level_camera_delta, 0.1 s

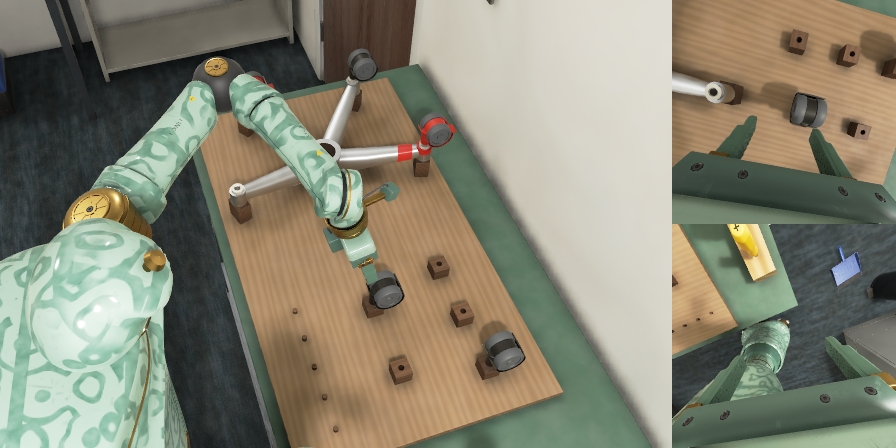R -22 883 196, 0 100 0, 15 0 -99, 110. L 55 1052 724, 23 97 9, 32 1 -95, 73. Base. Camera 1189, 1 80 61, 100 -1 0

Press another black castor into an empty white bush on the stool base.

R500500500500500500500 L515505469499500499500 B500500500
